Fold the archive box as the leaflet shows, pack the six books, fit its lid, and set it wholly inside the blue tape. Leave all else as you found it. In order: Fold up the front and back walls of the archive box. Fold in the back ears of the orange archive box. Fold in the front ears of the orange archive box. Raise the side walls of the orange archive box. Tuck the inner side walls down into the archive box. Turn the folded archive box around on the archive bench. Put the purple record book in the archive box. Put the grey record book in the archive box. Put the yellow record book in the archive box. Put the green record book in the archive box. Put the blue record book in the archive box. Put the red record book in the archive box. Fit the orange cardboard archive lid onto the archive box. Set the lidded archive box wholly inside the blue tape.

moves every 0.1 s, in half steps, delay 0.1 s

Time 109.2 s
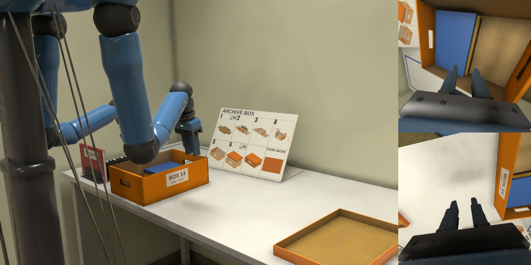C513 R489604621513599512432500573030e455576546 L437615675533590530434544439032e366576598

L390492564486500515500
L389494566488500516500
L389494566488500516500
L389492566486500515500
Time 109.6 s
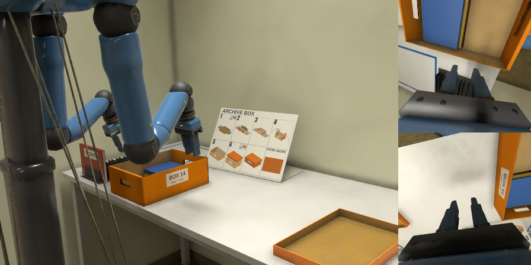C513 R489604621513599512432500573030e455576546 L414613689524595521430531436032e375578603

L387492567486500515500
L387492567488500516500
L394494563488500514500
L433494539
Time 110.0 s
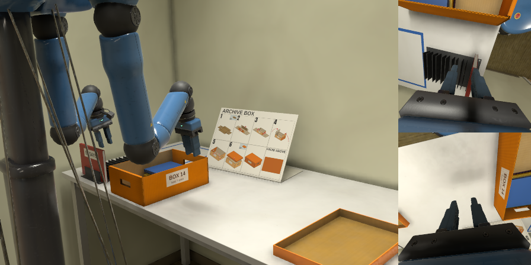C513 R489604621513599512432500573030e455576546 L390612703514598512427518434032e378577620

L474496512
hold
hold
L502500500500500502500
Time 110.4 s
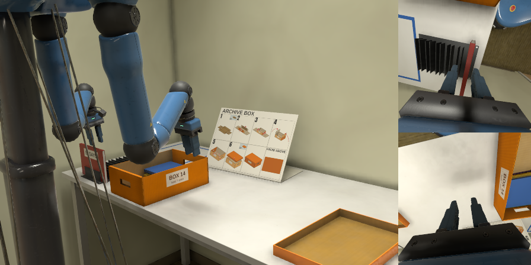C513 R489604622513599512432500573030e455576546 L381611708511599509427514433032e377576627

L500500502
L487510513495500505500
L463528534488500514500
L457544541486498515500
